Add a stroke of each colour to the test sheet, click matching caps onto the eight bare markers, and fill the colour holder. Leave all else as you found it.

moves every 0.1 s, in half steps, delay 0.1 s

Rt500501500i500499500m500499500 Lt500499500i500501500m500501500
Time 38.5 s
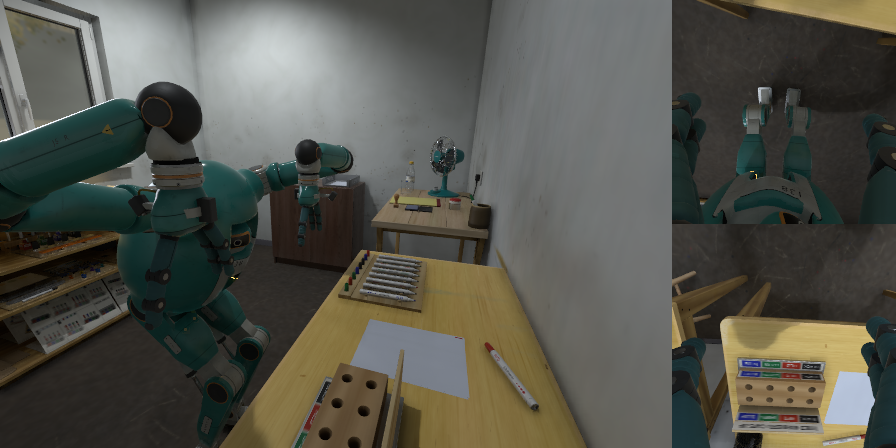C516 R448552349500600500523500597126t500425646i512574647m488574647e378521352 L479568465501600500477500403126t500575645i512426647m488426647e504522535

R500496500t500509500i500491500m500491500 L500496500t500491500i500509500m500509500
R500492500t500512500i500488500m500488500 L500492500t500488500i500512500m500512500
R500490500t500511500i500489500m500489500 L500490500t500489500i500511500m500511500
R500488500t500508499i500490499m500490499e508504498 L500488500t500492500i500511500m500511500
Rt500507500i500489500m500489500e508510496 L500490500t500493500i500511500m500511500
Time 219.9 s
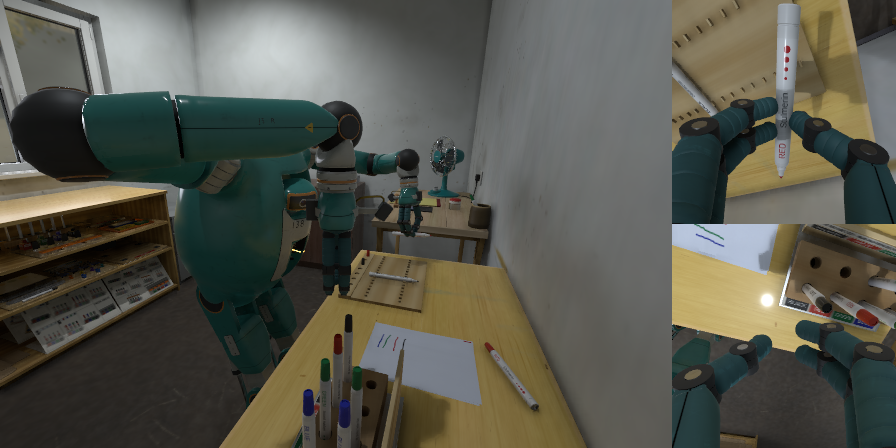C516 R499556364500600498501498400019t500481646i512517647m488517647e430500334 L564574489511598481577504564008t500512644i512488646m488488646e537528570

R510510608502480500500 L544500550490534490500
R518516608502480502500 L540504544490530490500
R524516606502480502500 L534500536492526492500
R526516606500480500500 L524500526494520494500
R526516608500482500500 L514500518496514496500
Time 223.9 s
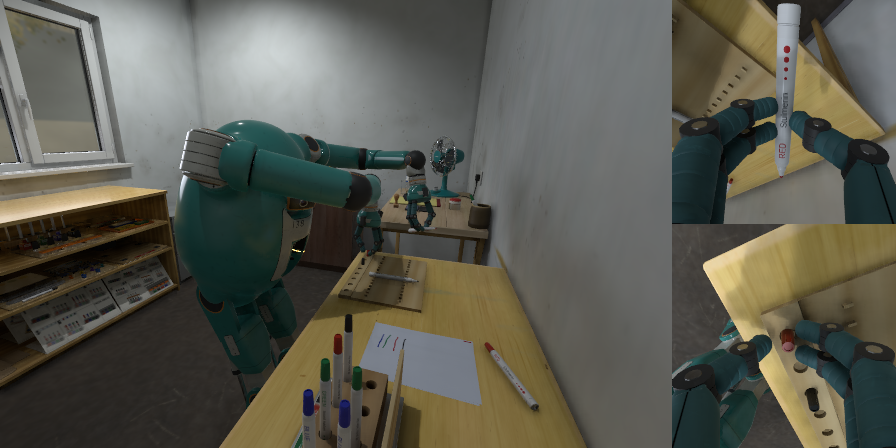C516 R529598503501600500579500439019t500481646i512517647m488517647e509532431 L576574501512594468593500536008t500512645i512488646m488488646e528524583

hold
Rt500505500i500495500m500494500
Rt500506500i500494500
Rt500506500i500494500m500494500
Rt500506499i500494499m500493499
Rt500506500i500494500m500493500
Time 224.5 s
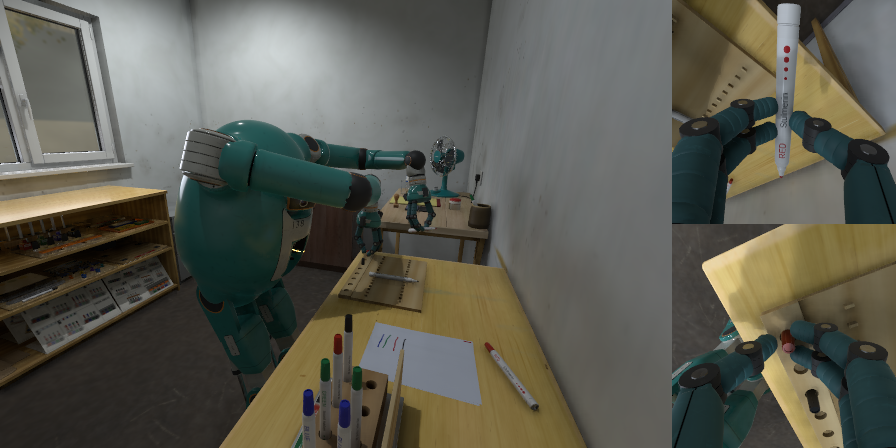C516 R529598503501600500579500439009t500487646i512513647m488512647e509532431 L576574501512594468593500536008t500512645i512488646m488488646e528524583

Rt500505500i500494500
Rt500499500i500495500m500499500
Rt500503498i500498499m500496498
Rt500504497
Rt500506498i500499499m500495498
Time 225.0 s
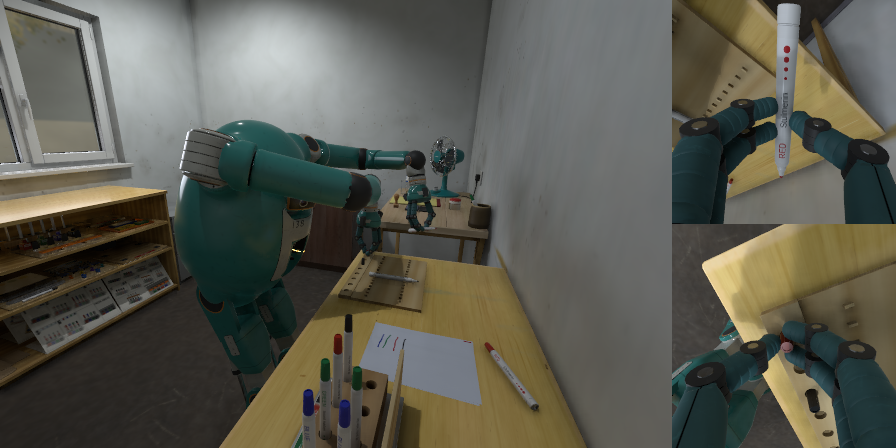C516 R529598503501600500579500439001t500489646i512507647m488507647e509532431 L576574501512594468593500536008t500512645i512488646m488488646e528524583

Ri500497499
R500500500
hold
hold
R500496500
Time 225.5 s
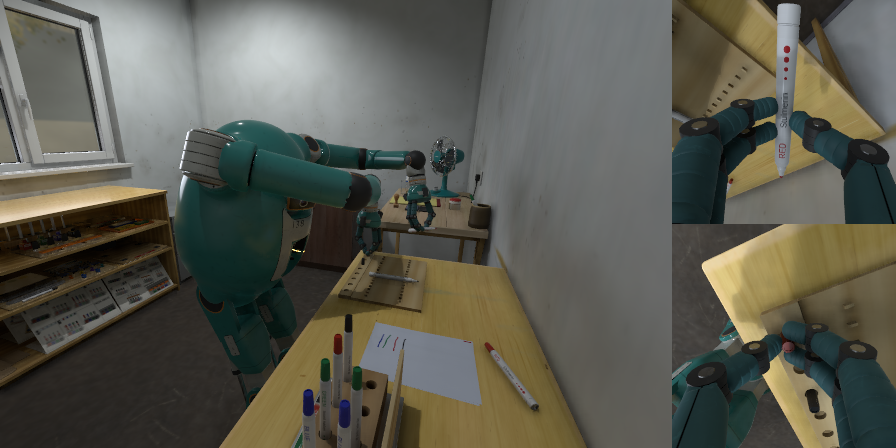C516 R529598503501600500579500439000t500491646i512507647m488507647e509532431 L576574501512594468593500536008t500512645i512488646m488488646e528524583

R500492498
R500482496
R500470492500502502500 L500500498
R496458480502504502500 L496500488498502500500
R492450464504508502500 L488502476494502498500
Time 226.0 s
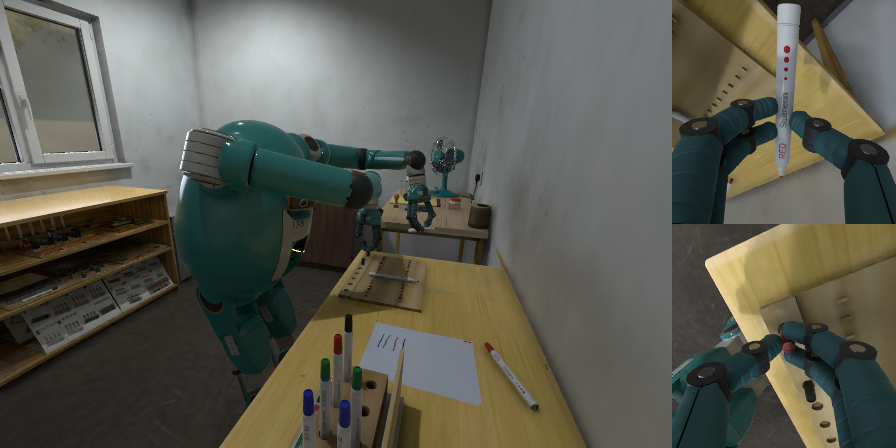C516 R529594502500600500579500438000t500491646i512507647m488507647e510530430 L576574501512594468593500536008t500512645i512488646m488488646e528524583

R488446444504514502500 L480502458488504498500
R486444430506516504500 L474502440484506496500
R484444416508520506500e504484402 L466504422480508496500
R482444406508522506500 L458506410476510496500
R482448402506522506500 L456506404474510494500
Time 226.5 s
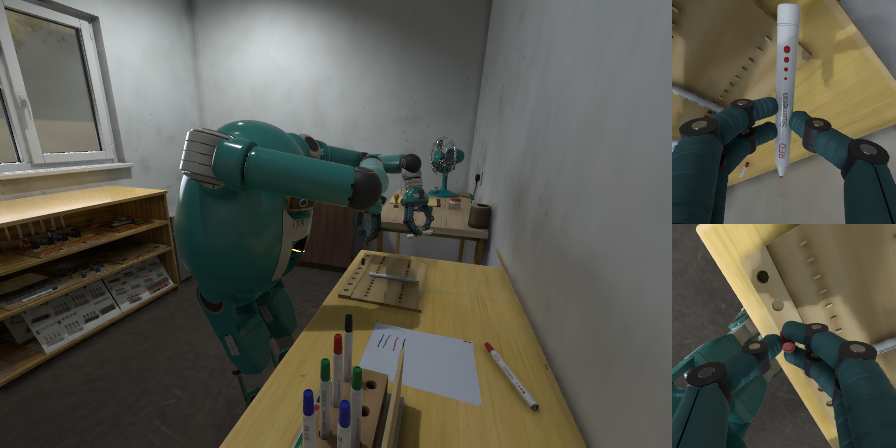C516 R525580487498600506570505429000t500491646i512507647m488507647e512526410 L570574488512589457595502531008t500512645i512488646m488488646e529529581

R484454402506522506500 L454506402472510494500
R486460398508522506500 L454504400472510496500
R490466396508522506500 L456506400472510496500
R494472392506524506500 L456506400472510494500
R498476390506522506500 L456508402474510494500
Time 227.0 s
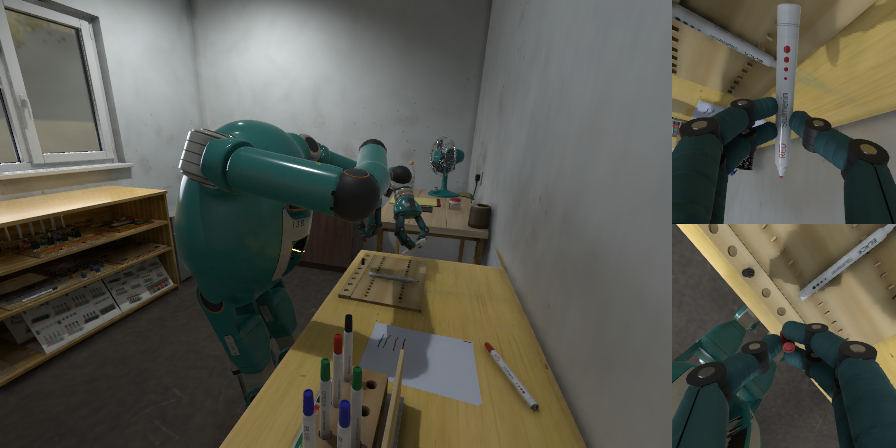C516 R521568460496599514554514417000t500491646i512507647m488507647e505525381 L558575461511575435598504521008t500512645i512488646m488488646e532543571

R498478390508522506500 L454510400474510494500t500478489i500520491m500520490
R498478390508522506500 L454510400472510494500
R498478390508522506500 L456510400472510494500
R498478392506522506500 L456512402472510494500
R500480392506522506500 L456514404474510496500
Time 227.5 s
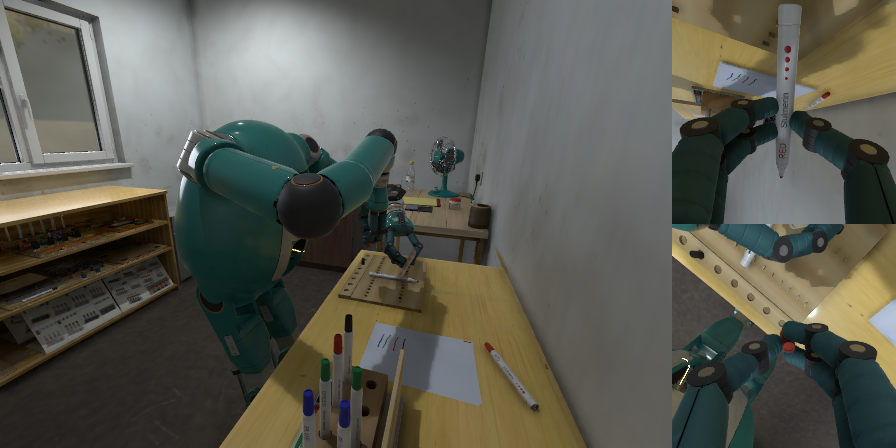C516 R520562434495597522536522409000t500491646i512507647m488507647e487523355 L547577437507558419599503512008t500513645i512488646m488488646e531559556

R504480394508522506500 L458514408474510496500
R514484402508522506500e432480456 L464516418478508496500
R528490414508522506500 L470520436482506496500
R542498434506520504500 L480522458488504496500
R548508452506518504500 L490522474492502498500
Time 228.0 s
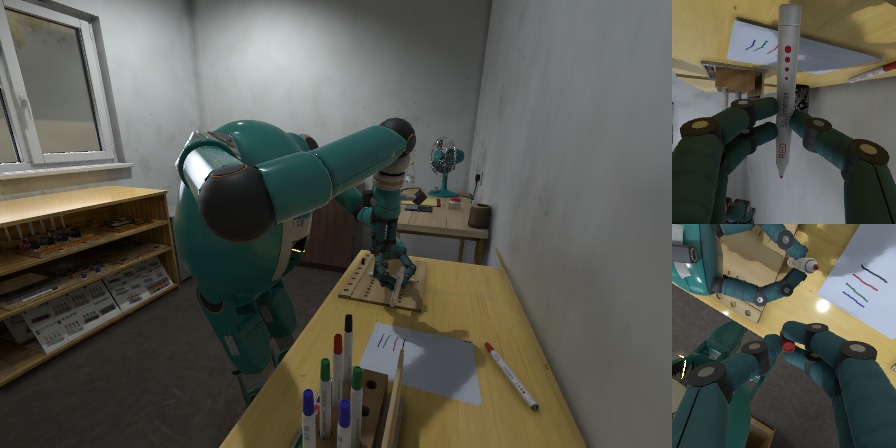C516 R523556404496595531513531406000t500491646i512507647m488507647e468519342 L535581411501538407600501502008t500513645i512488646m488488646e526571539

R548514472504514502500 L496516488
R542514486502512502500 L498512498
R528512496
R514508500500504500500
R506506500
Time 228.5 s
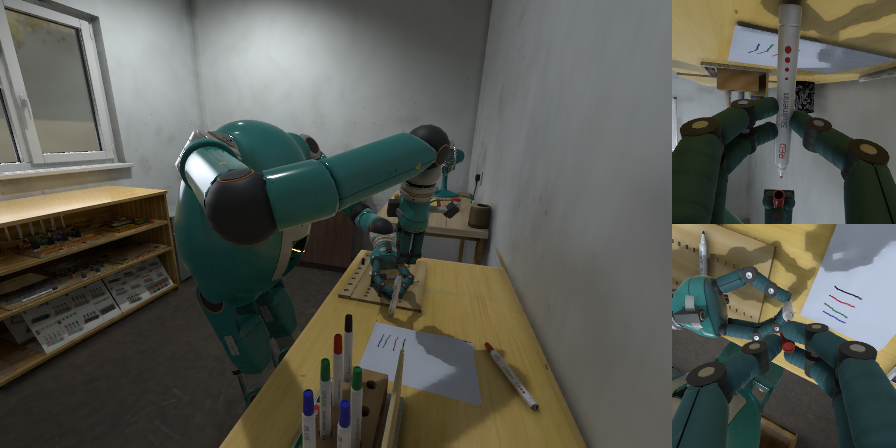C516 R534559397497594535501535406000t500491646i512507647m488507647e471521343 L533584407501534406600500501008t500513645i512488646m488488646e524573537

hold
hold
hold
R498502502500500498500
R496504502498500498500
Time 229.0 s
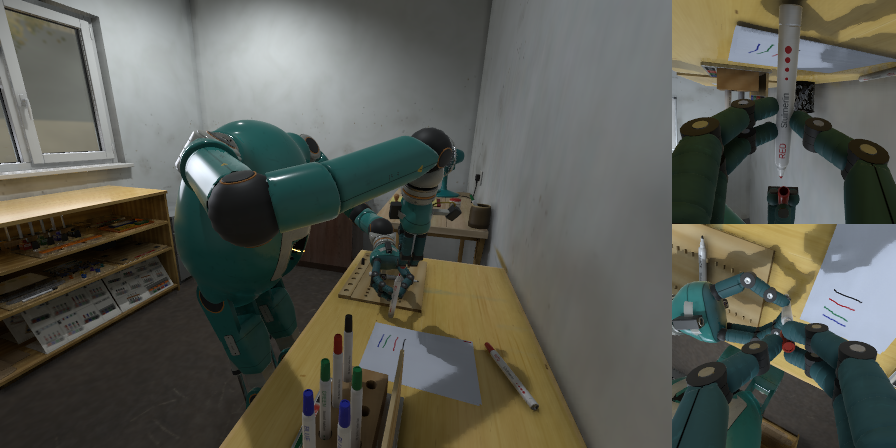C516 R535560397498594535500535406000t500491646i512507647m488507647e471521343 L533584407501534406600500501008t500513645i512488646m488488646e524573537

R496508504496502496500
R496510506494502494500
R494516508494502496500
R496518508496502496500
R498520508
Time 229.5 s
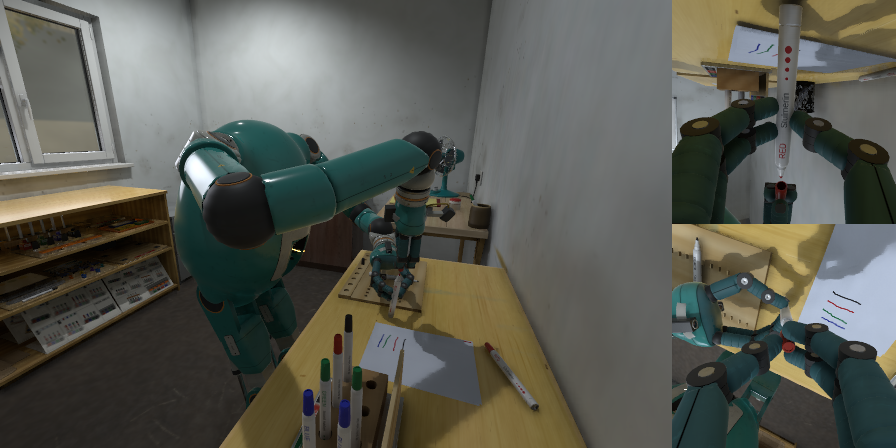C516 R533563398502595531501531405000t500491646i512507647m488507647e470522343 L533584407501534406600500501008t500513645i512488646m488488646e524573537

R500520506
R500520508
R500516508
R500512504
R500508502
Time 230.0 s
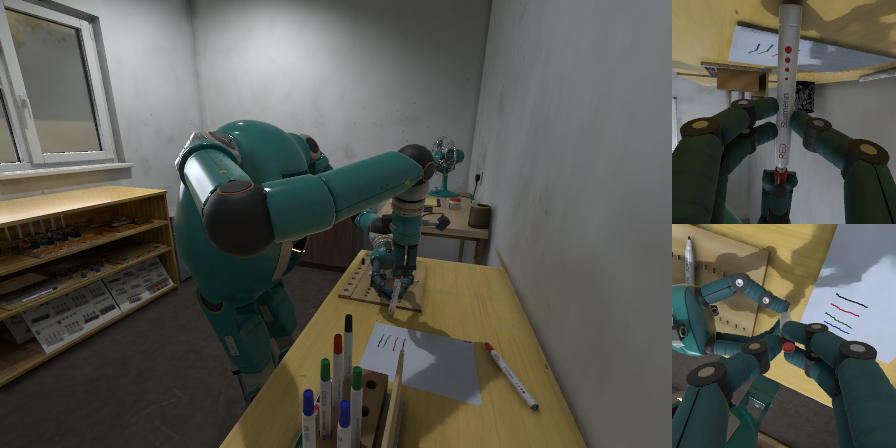C516 R533568400503595531500531405000t500491646i512507647m488507647e469525343 L533584407501534406600500501008t500513645i512488646m488488646e524573537

R500504502
hold
hold
Ri500498499
Rt500501499i500501499m500499499
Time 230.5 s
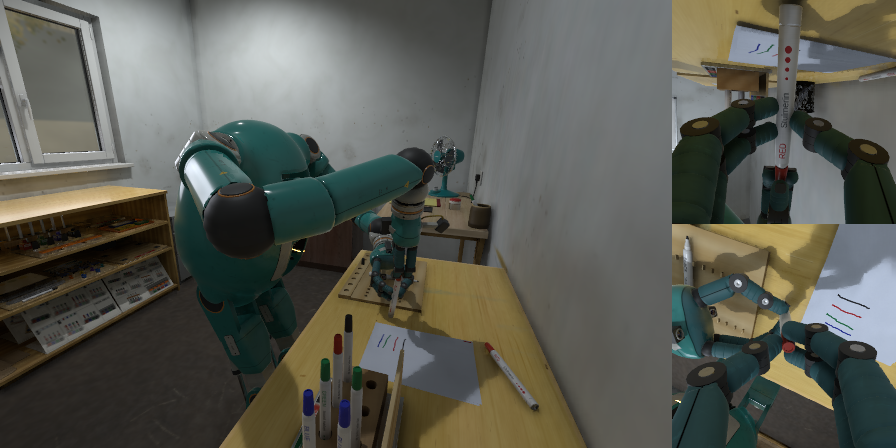C516 R533569400503595530500530405000t500491646i512507647m488507647e469525343 L533584407501534406600500501008t500513645i512488646m488488646e524573537

Rt500495500i500506500m500505500
Rt500492500i500510500m500509499
Rt500491500i500510500m500509499
R500500500498500500500t500495500i500508500m500509499
Ri500503500m500504500
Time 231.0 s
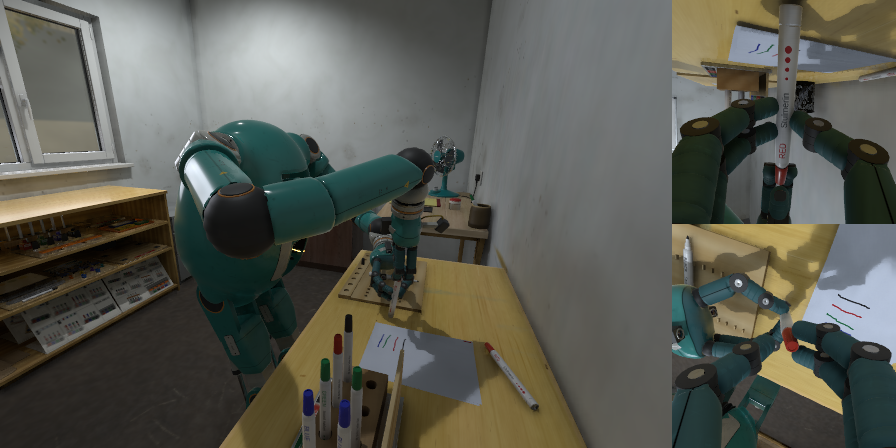C516 R533569400503595530500530405016t500483645i512516646m488515646e469525343 L533584407501534406600500501008t500513645i512488646m488488646e524573537

hold
R500502500t500495500i500504500m500504501
R502508502502500500500
R502518504504498502500
R502532506506498504500m500502500
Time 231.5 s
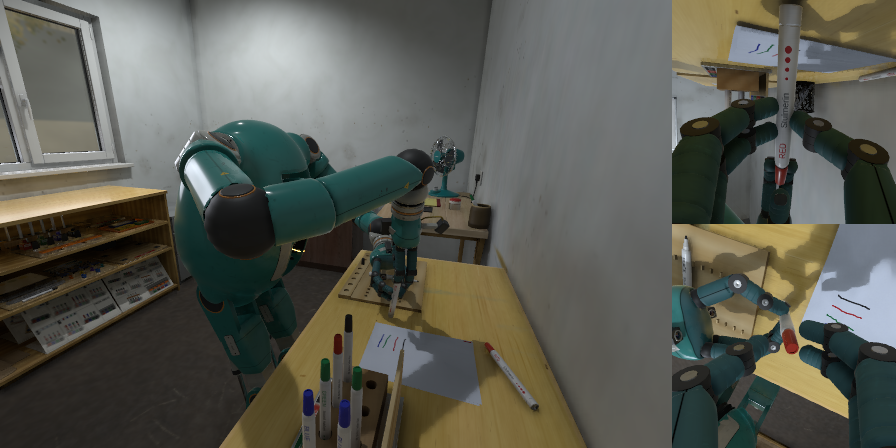C516 R533570401503595531501531405026t500478645i512521646m488521647e469526343 L533584407501534406600500501008t500513645i512488646m488488646e524573537

R502546510506498504500
R502554514506500502500
R500558518504500502500
R500558520
R500552520
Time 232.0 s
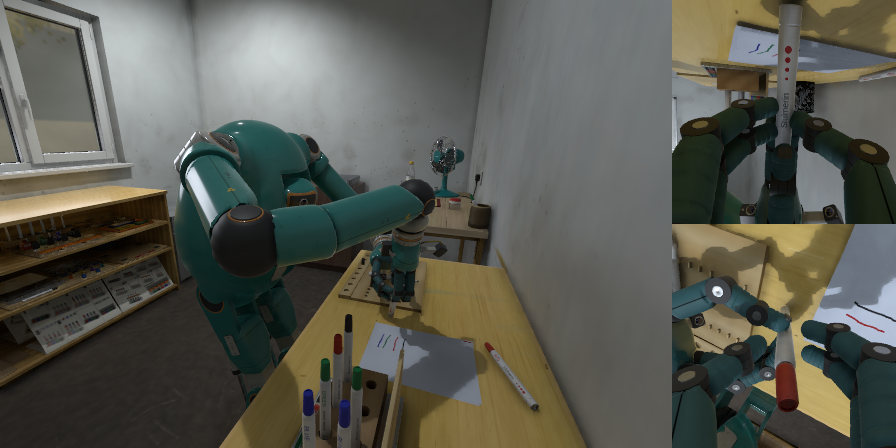C516 R533583404499594535501535406028t500477645i512522647m488522647e470533345 L533584407501534406600500501008t500513645i512488646m488488646e524573537

R502538514
R500528510
R500520508
R500518506
R498524508
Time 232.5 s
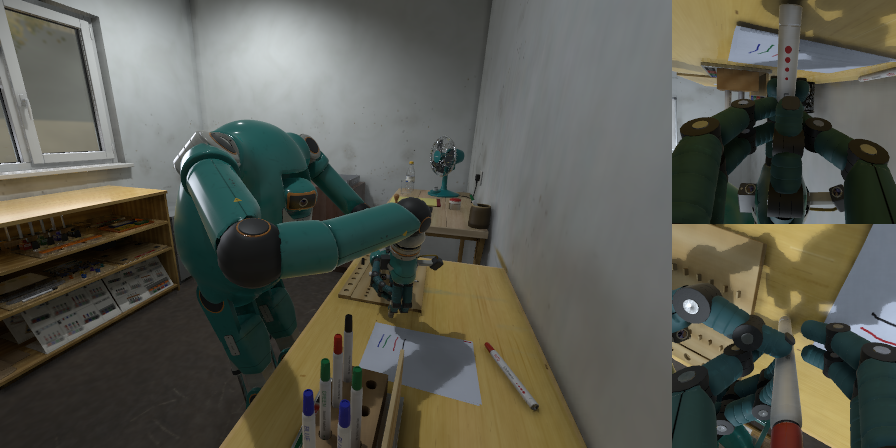C516 R534591407500594535501535406028t500477645i512522647m488522647e471538347 L533584407501534406600500501008t500513645i512488646m488488646e524573537

R498526508
R496528510
hold
R494522508
R494514504
R496498498
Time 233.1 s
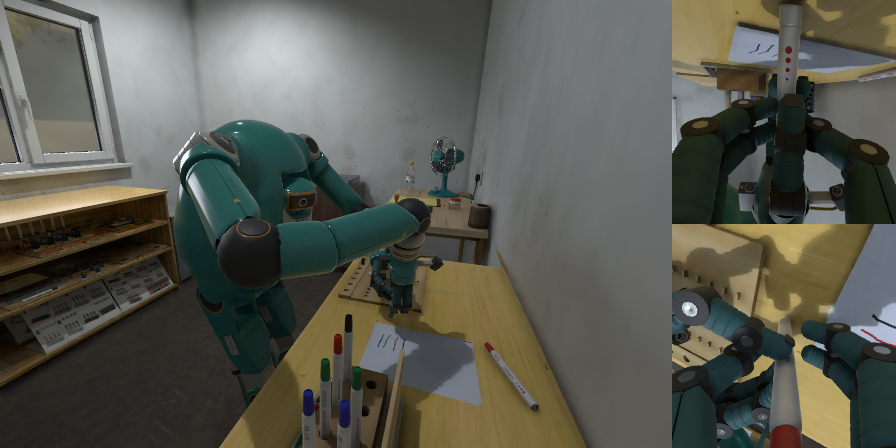C516 R534591407500594535501535406028t500477645i512522647m488522647e471538347 L533584407501534406600500501008t500513645i512489646m488489646e524573537

R498480492
R500458486
R500444482e496462488
R500448482 Le494502498
R500458486t500504500i500496500m500495500
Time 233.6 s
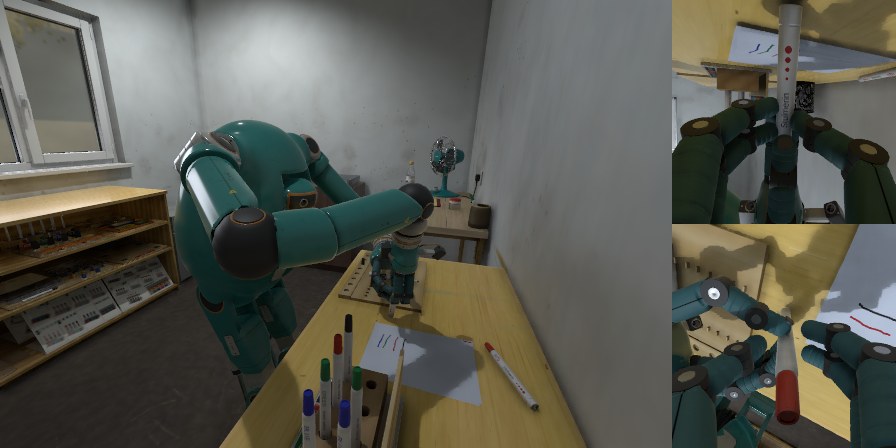C516 R533582404500594535501535406028t500477645i512522647m488522647e470534345 L533584407501534406600500501007t500513645i512488646m488489646e524573537

R500474492t500503499i500498499m500498499
R500482494t500505499i500496499m500496499
Rt500501500i500499500m500499500
Rt500503500i500498500m500497500
Rt500501501i500499501m500499501
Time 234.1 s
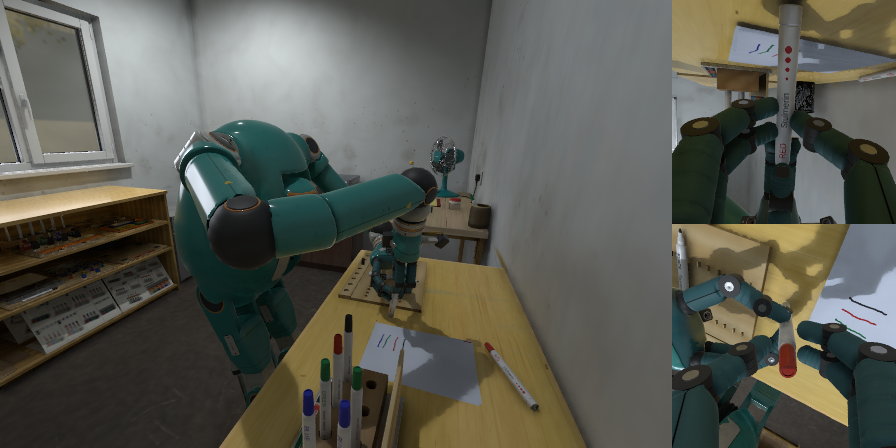C516 R533576402500594535501535406019t500482645i512518646m488518646e470530344 L533584407501534406600500501008t500513645i512488646m488489646e523574537

Rt500504500i500496500m500496500
Rt500504500m500495500
Rt500505500i500495500m500495500
Rt500504500i500496500m500495500
Rt500504500i500496500m500495500
Rt500505500i500496500m500495500
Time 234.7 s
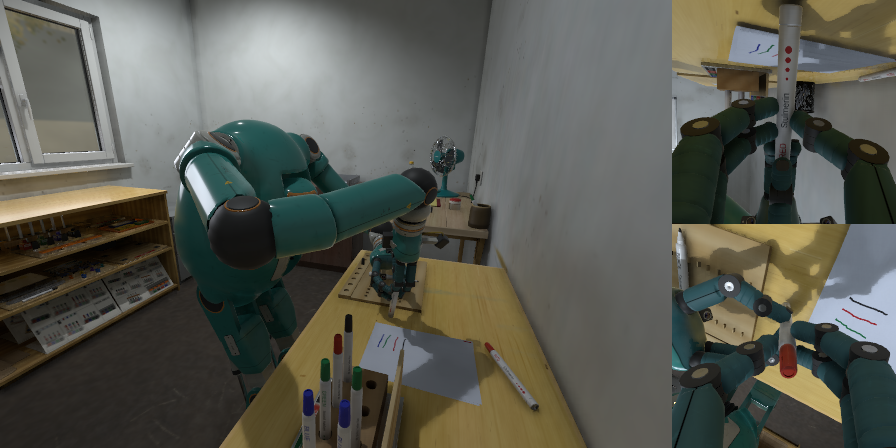C516 R533576402500594535501535406008t500487645i512513646m488512647e470530344 L533584407501534406600500501007t500513645i512488646m488489646e523574537

Rt500499500i500496500m500499500
Rt500501499i500499500m500499499
Rt500504498i500498499m500496498
Rt500506497
Rt500505498
hold
Rt500504499i500498499
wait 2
Ri500497499 Lt500488495i500510496m500510496
L502502502t500499500i500501500m500501500
L502502504t500501500i500499500m500499500
Rt500505498 L500502506t500503500i500497500m500497500
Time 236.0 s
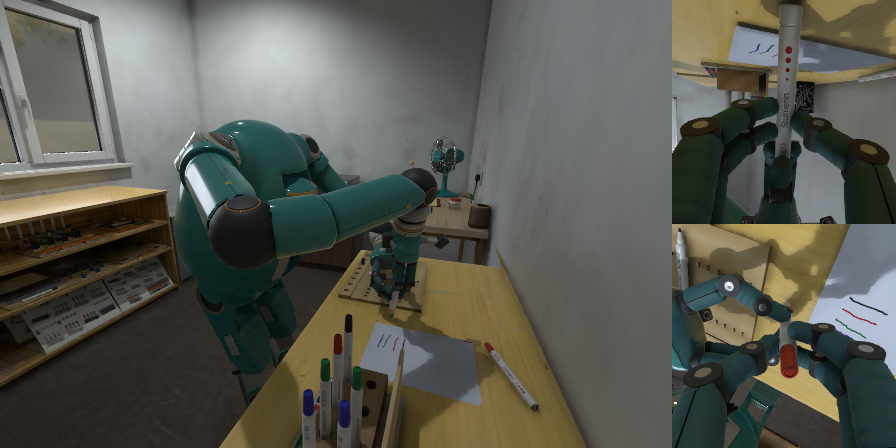C516 R533576402500594535501535406005t500489645i512511646m488510646e470530344 L533584407501534406600500501009t500514645i512488646m488488646e523574537

R502496494 L500500510t500503499i500497499m500497499
R500492484 L500494514
R496484468496502500500 L502488522504496502500t500502500i500497500m500497500
R490478454492506500500 L500486530510490506500
R482466438486510502500 L500486534516484512500t500502501i500498501m500498501
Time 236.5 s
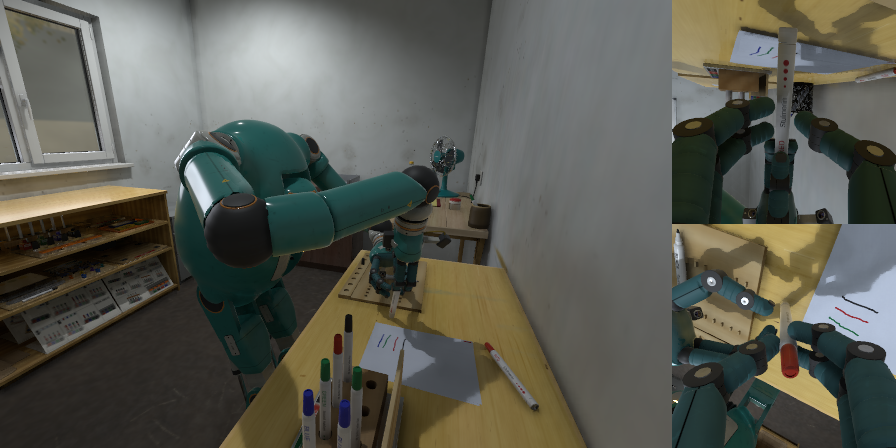C516 R533575399500594534500534406004t500489645i512511646m488510647e468528343 L533584411502535407600501502016t500517645i512484646m488484646e523574540

R470460426480514504500 L502488536520480516500
R464454418474518504500 L504486536522476516500
R460454414470520504500 L504488536524476516500
R458454412470520504500 L504488536524476518500
R458460410472518504500 L506488536524474518500
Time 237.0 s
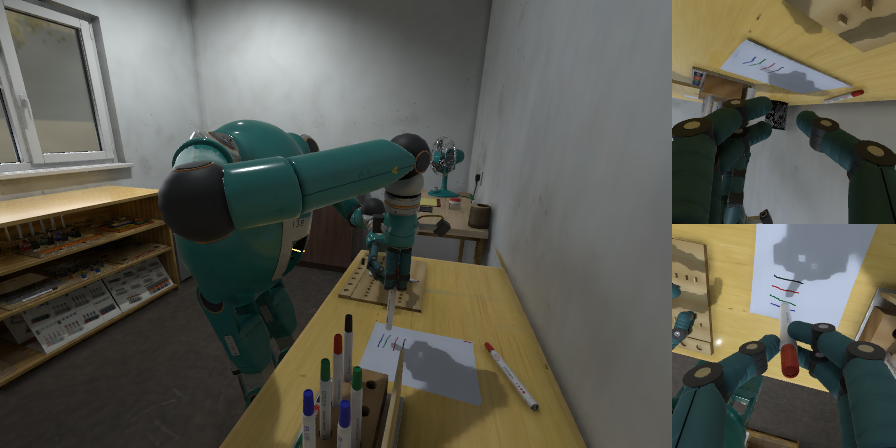C516 R525564379501599515486515402004t500489645i512511646m488510647e459517337 L534581421512553416597511522020t500519646i512482647m488482646e521576541

R460470406478514504500 L506488534526474518500
R462482404486508504500 L504488534526476518500
R464496402494504502500 L504488534524476518500
R466504402 L504490534524476516500e518488468
R470506414498500500500 L504494534526476516500
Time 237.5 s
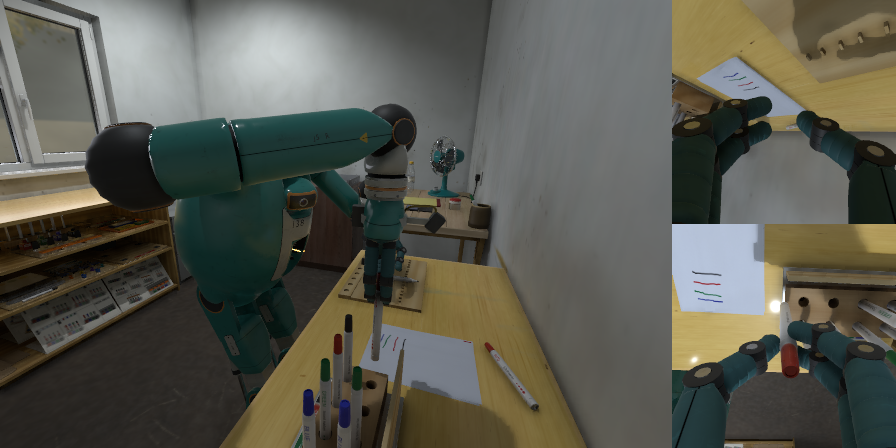C516 R515557353499600498475498403004t500489645i512511646m488510647e444507334 L536578431519572434586519547020t500519646i512482647m488482646e525572536

R476506432 L506500534526476518500
R484504456 L506506534526476518500
R492504474 L504512534526476518500e520478484
L506512532524476518500e534462494
L508512534524474518500e540452502
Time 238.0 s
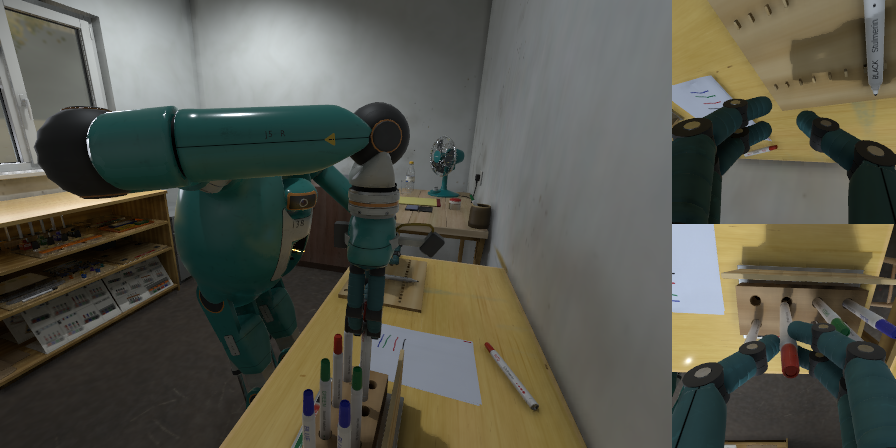C516 R509558337499600498475498403004t500489645i512511646m488510647e435504333 L537579441519588457570518569020t500519646i512482647m488482646e530569529

R500500500 L506512534524474518500e540448504
L506512534524476516500e538446504
L506514534526478518500e534448504
L506514534524476518500e530450502
L506510532522476516500e524454502
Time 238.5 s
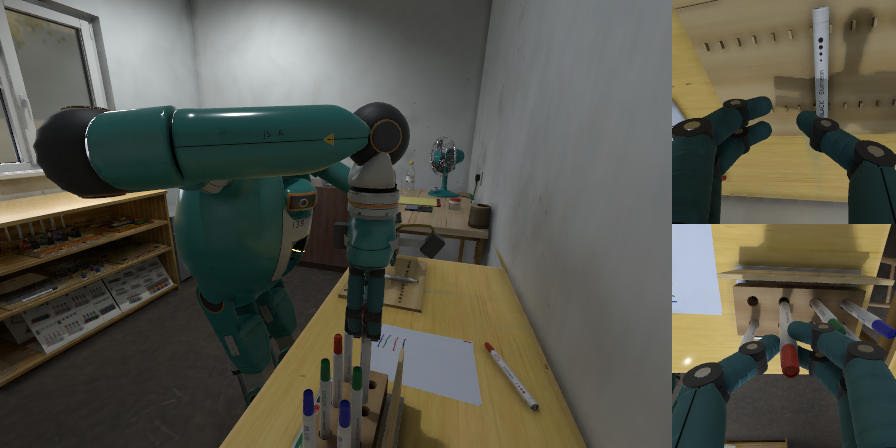C516 R509558337499600498475497403004t500489645i512511646m488510647e435504333 L538583450511598482550510586020t500519646i512482647m488482646e540555530

L506510530522478516500e518462502
L504508522516484512500e514472500
L504506514510490508500e508482500
L500504508506496504500e504492500
hold
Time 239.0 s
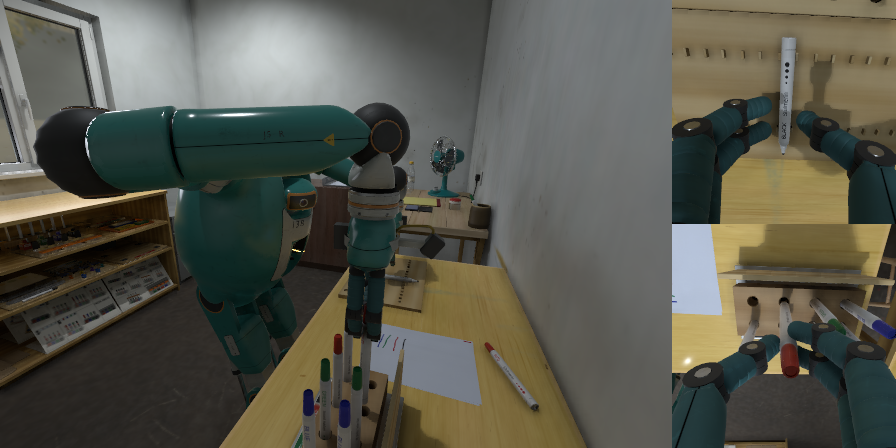C516 R509559337499600498475497403004t500489645i512511646m488510647e435504333 L540585458501600499534500594020t500519646i512482647m488482646e544546531

L500502500
hold
hold
R500502500 L504506498e502494502
R500504500 L508514496e504490504
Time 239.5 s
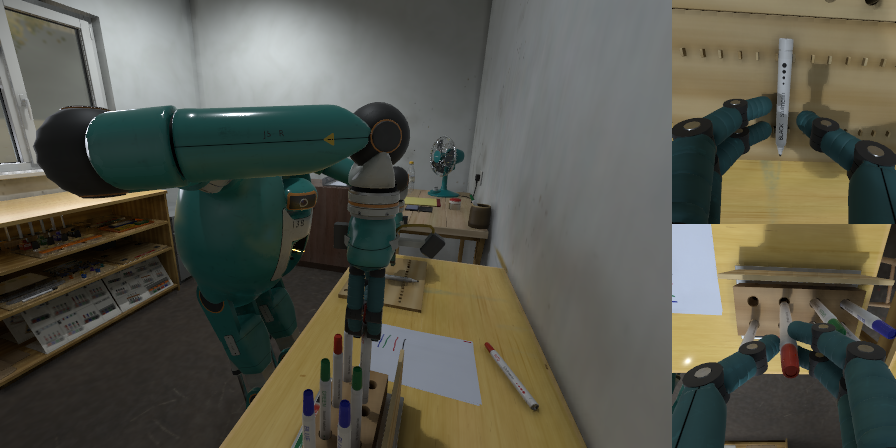C516 R509558337499600498475497403004t500489645i512511646m488510647e435504333 L540585458500600501533499594020t500519646i512482647m488482646e544546531

R502508500 L514524496e506488504
R502512500 L516534494e502498504
R502514500 L516538494498500502500e496508502
R500514498 L512538494
R500516498t500504499i500496498 L508534498
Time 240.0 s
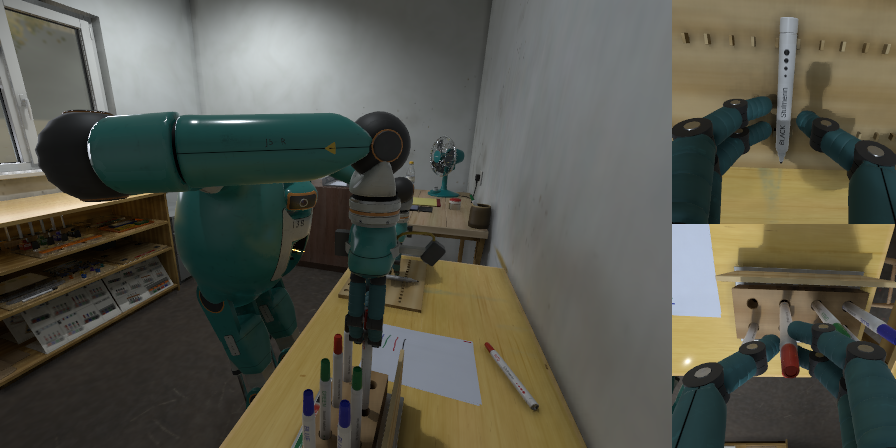C516 R509561337499600498475497403004t500489645i512511646m488510647e435505333 L544593456500600500534500594020t500519646i512482647m488482646e545545531

R500516500 L502528500
R502512500 L500520500
R500508500 L500512500
hold
Lm500499500
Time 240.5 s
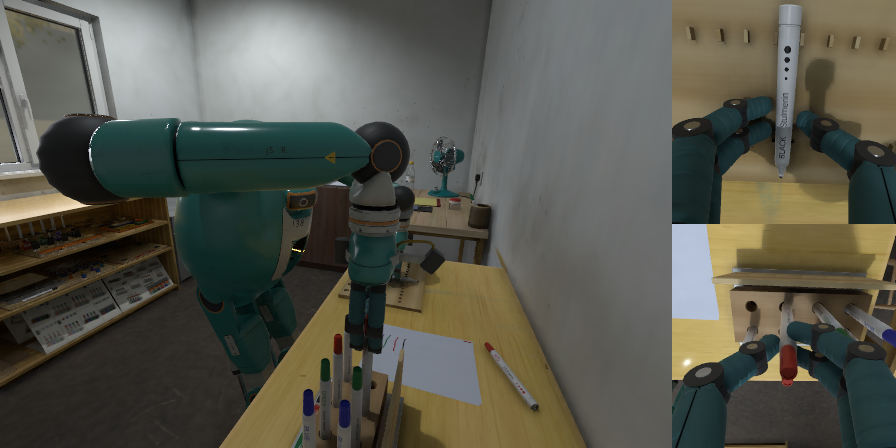C516 R509563336499600497475497403004t500489645i512510645m488509646e435506333 L544598456500600500534500594020t500519646i512482647m488482646e544547531

R500506500
hold
Lt500501500
R500502500 Li500499500
R500498500
R500494500e498492500 Lm500499501
R500490500e498492500
R500488500t500503498i500499500m500499500e500490502
R500488498e502492502 Lm500498501
